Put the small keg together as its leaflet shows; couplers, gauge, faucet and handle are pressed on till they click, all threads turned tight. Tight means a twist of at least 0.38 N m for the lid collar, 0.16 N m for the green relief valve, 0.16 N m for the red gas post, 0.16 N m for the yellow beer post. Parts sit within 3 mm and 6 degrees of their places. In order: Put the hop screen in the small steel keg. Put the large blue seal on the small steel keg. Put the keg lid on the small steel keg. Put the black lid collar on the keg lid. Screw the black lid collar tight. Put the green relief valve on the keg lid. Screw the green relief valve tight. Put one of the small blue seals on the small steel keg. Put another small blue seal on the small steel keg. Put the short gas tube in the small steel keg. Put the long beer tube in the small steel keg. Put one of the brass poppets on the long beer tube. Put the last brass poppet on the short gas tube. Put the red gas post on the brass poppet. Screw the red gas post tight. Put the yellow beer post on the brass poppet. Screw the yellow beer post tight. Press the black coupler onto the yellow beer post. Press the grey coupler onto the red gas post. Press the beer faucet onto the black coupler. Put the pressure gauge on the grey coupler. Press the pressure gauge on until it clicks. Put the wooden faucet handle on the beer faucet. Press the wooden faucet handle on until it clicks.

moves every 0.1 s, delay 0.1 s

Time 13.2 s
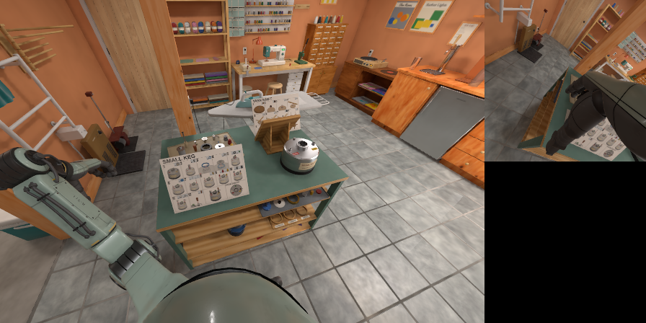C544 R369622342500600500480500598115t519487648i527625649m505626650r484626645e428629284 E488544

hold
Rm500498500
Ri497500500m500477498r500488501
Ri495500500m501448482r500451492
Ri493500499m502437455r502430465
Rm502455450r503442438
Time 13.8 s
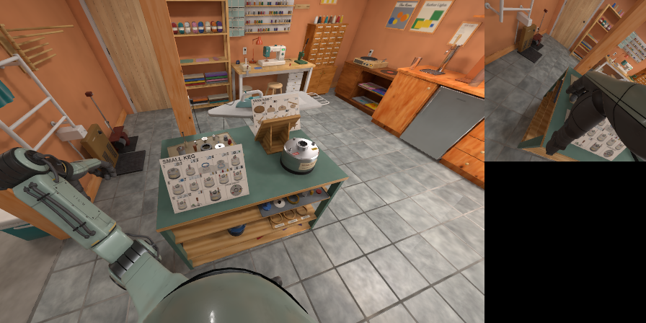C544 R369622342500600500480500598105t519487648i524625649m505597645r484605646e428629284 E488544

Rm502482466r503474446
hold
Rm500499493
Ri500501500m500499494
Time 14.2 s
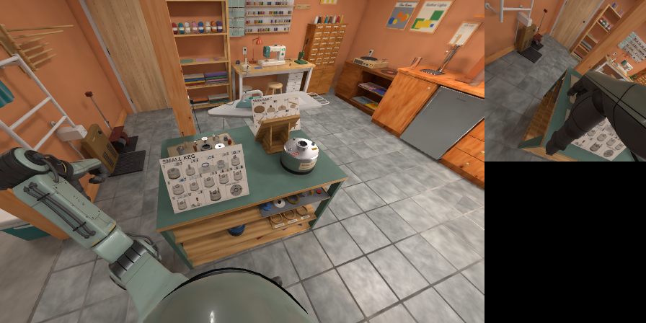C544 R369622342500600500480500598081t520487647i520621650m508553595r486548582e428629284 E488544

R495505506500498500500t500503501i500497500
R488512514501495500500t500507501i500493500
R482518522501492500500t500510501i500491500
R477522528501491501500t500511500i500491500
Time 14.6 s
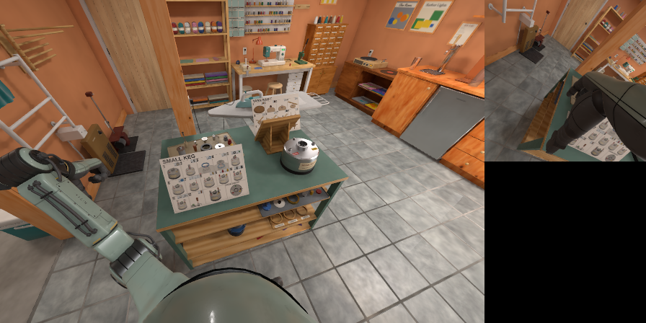C544 R366624345500600501477499597075t520490648i520617650m508552589r486548580e429628285 E488544

R474524530501490501500t500510500i500490500
R474525530502489501500t500510500i500490500
R474525530502489502500t500510500i500490500
R475524530502490502500t500511500i500490500
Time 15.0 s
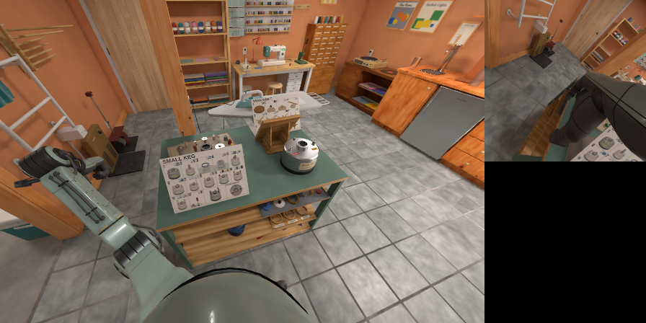C544 R355635358501600502462499592055t520504649i520604650m508552589r486548580e430625290 E488544

R478522527502491502500t500511500i500489500
R482518522501492502500t500510500i500489500
R486513516501494502500t500510500i500489500
R489509512502496502500t500510500i501489500
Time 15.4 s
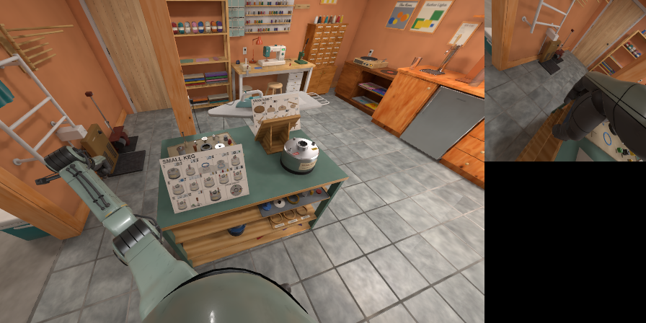C544 R346645369500600502449498586035t520517649i520590650m508552589r486548580e429619296 E488544

R494506507t500510500i500495500
R498502503501499501500t500510500i500495500
R500500500500499501500t500505499i500492499r500501499
Rt502523493i504472491m500500497r500500497
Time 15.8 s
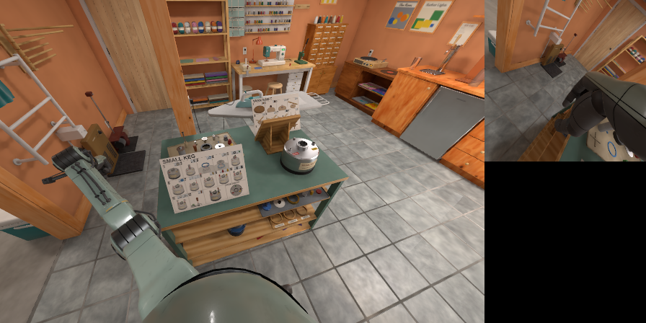C544 R342647373498600504446496584018t520530649i520581650m508552589r486548580e428617297 E488544

Rt500501500i500500501m500501500r501500500
Rt500503500i500501500r501500500 B503500496
Rt499491503i498514504r500500501 B512500486
R500500502i499507501m500500501 B524499472
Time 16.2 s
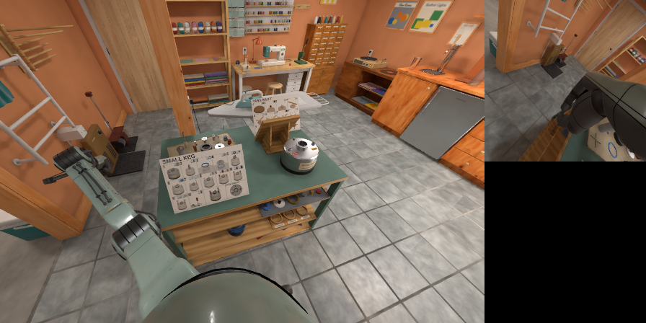C544 R342647373498600504445496584005t520538647i521571649m508553589r487548579e429617298 E488544

R501502506 B535499460
B543498453
R501501503 B547498447
B548498445
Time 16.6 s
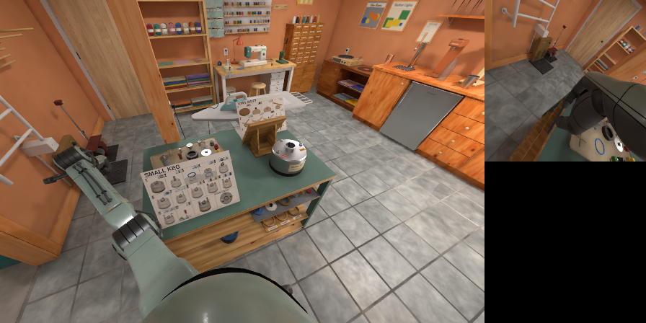C544 R343647373498600504446495584012t520534649i521578650m508553590r487548579e429617297 E488544

B546498447
B542498451
B534498461
B524499474
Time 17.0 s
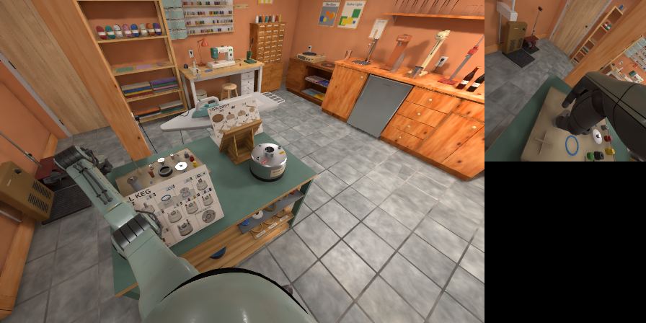C544 R343647373498600503445496584012t520534649i521578650m508553590r487548579e429617297 E488544

R500498496 B512499488
R498497494
hold
hold
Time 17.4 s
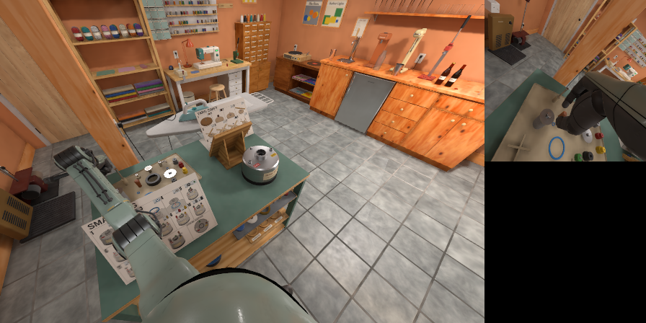C544 R342647373497600503445496584012t520534649i521578650m508553590r487548579e429617297 E488544

R501501502
hold
hold
hold
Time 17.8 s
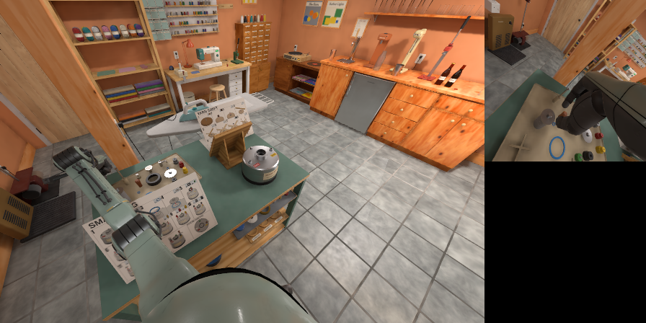C544 R342647373498600504446496584012t520534649i521578650m508553590r487548579e428617297 E488544

hold
hold
R500502502 B500500500
R497513507500497500500
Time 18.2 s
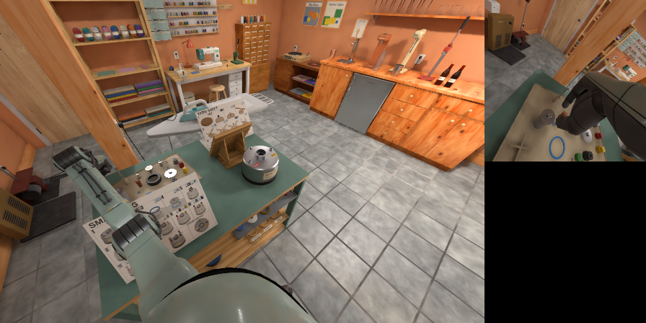C544 R342647373498600504445496584012t520534649i521578650m508553590r487548579e429617297 E488544

R493524513500494500500
R492528516500493500500
R493527515500493500500
R496522510500495501500
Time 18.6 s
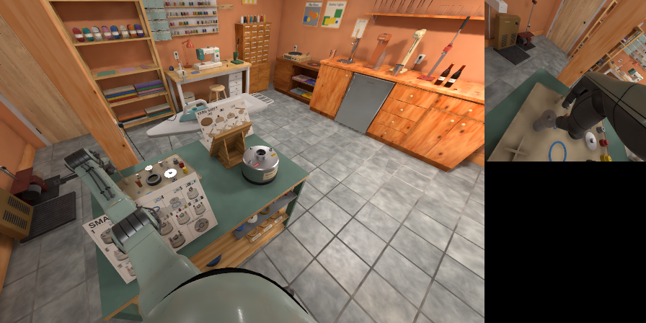C544 R340656378498600503440496580012t520534649i521578650m508553590r487548579e428613301 E488544

R498516505500497501500
R499509502501498501500
hold
hold
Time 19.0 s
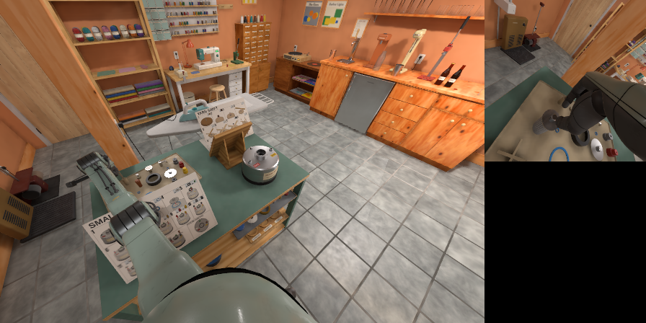C544 R338663381497600503435496576012t520534649i521578650m508553590r487548579e428610303 E488544

hold
hold
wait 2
R500506497
R501512495
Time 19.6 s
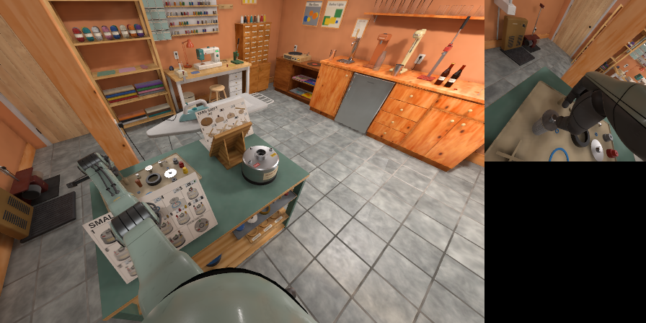C544 R338663381497600504435495576012t520534649i521578650m508553590r487548579e428610303 E488544

R501515496
R500515499
R500514500
R500510500
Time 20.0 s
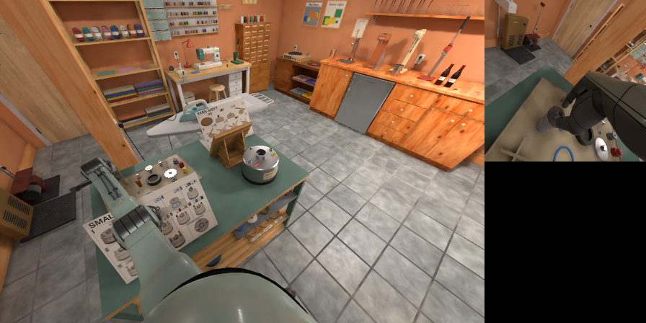C544 R339670380497600504435495576012t520534649i521578650m508553590r487548579e429613302 E488544

R500505500
hold
hold
Rt500502500i500498500
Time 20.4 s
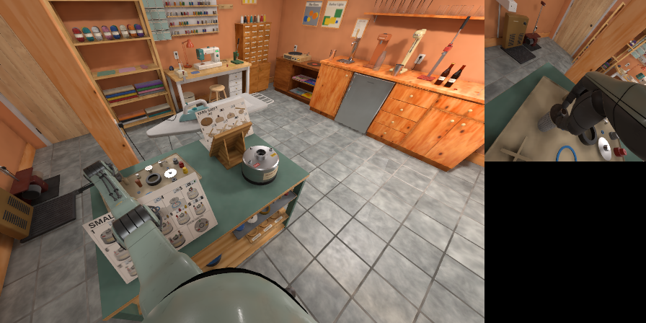C544 R339672380497600504435495576012t520534649i521578650m508553590r487548579e429612302 E488544

Rt500505500i501495500
Rt500505500
Rt500505500i501495500
Rt500504500i500495500
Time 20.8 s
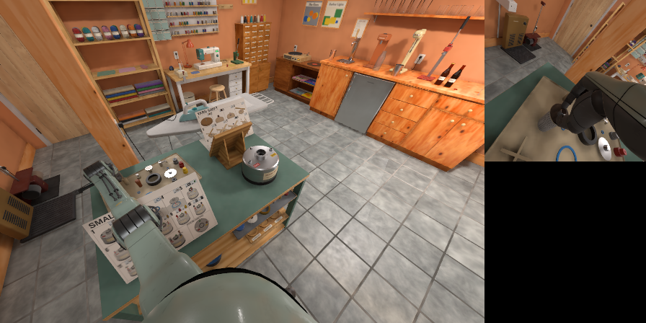C544 R339672380497600504435495576006t520538649i521574650m508553590r487548579e429612302 E488544

Rt500504500i500495500
Rt500501499i500498499
Rt500505498i501495498m500500498r500501498
Rt500508497i501493497m500499496r500500496
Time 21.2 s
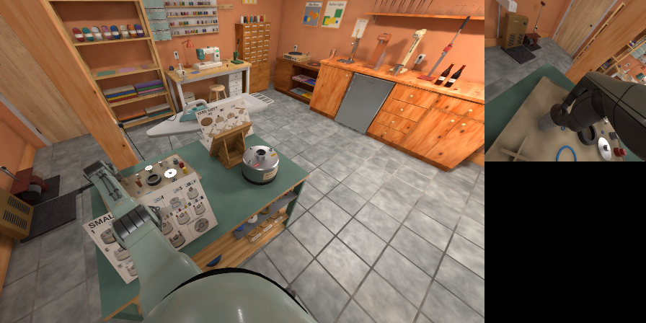C544 R339672380497600504435495576004t520539649i521571650m508553590r487548579e429612302 E488544

hold
Rt501507498m500500496r500500497
Rm500500496r500500497
Rm500500496r500500497
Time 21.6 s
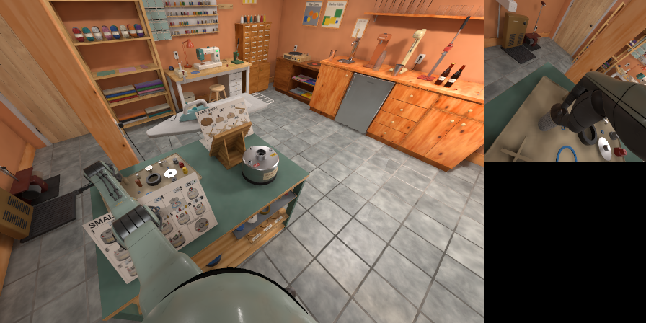C544 R339673380497600504435495576002t519541648i521571650m508552585r487548575e429612302 E488544

R501497501m500500496r500501497
R507486502m500500496r500501497
R515474504499501500500
R526473508499502500500m500500497r500501497
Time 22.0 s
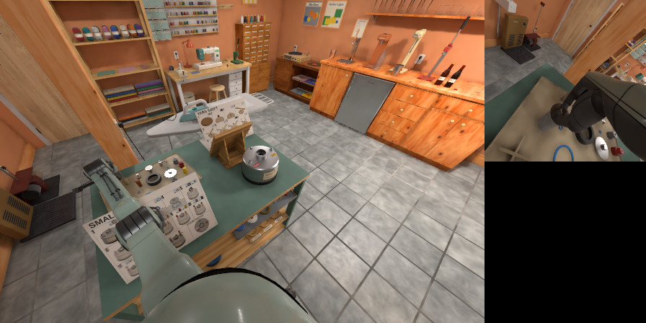C544 R341669380497600503435495576002t520541648i521571650m508553580r486549571e430614302 E488544

R535477511500502500500
R542481513500502499500m500501498r500501498
R546481515500503499500
R549482515499503499500m500501498r500501499
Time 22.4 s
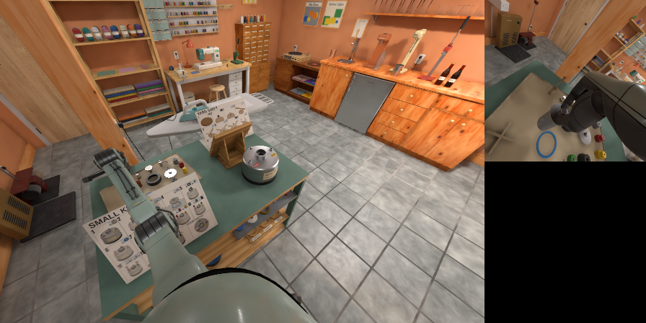C544 R357658385497600504438495578002t520541648i521571650m508553577r486551568e438623302 E488544

R551484515499502499500
R551485516499503500500
R551486516499503500500
R551487516500502499500
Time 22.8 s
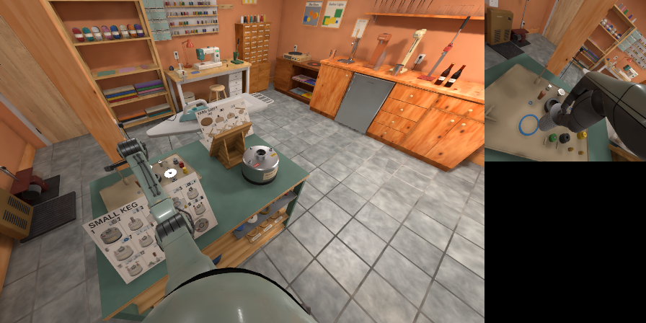C544 R379651392496600504441495581003t520541648i521571650m508554575r486551567e449630305 E488544

R551487516500503499500
R551487516499503499500
R551487516499502499500
R551487516500503500500
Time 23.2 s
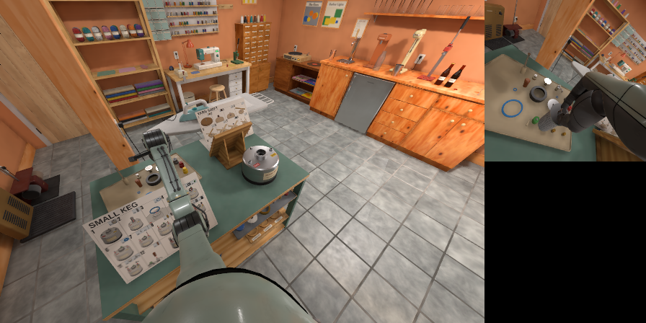C544 R401646399497600504444495583003t520541648i521571650m508554575r486551567e459633309 E488544

R551487515500503500500
R551487515499502499500
R550488515499503499500
R550488516500503499500
